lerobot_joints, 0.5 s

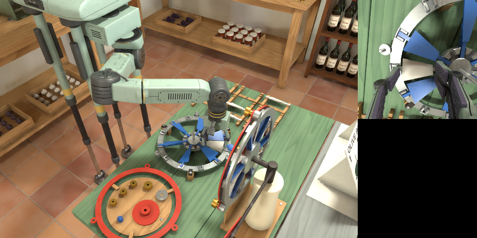R joints 65 106 -92 105 -75 84 116, 707 -97 60, 0 0 -100, -97 -22 0, 69. Torso joints 618. Base. Camera 1052 -776 907, -44 58 -69, 82 56 -5
{"j1.pos": 64.5, "j2.pos": 106.3, "j3.pos": -92.2, "j4.pos": 104.9, "j5.pos": -74.8, "j6.pos": 83.7, "j7.pos": 116.3, "grip.pos": 58, "t1.pos": 617.5, "forward.pos": 0.0, "left.pos": 0.0, "turn_left.pos": 0.0}

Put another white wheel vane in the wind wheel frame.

{"j1.pos": 60.8, "j2.pos": 109.4, "j3.pos": -84.6, "j4.pos": 106.6, "j5.pos": -70.1, "j6.pos": 89.3, "j7.pos": 128.3, "grip.pos": 58, "t1.pos": 616.7, "forward.pos": 0.0, "left.pos": 0.0, "turn_left.pos": 0.0}
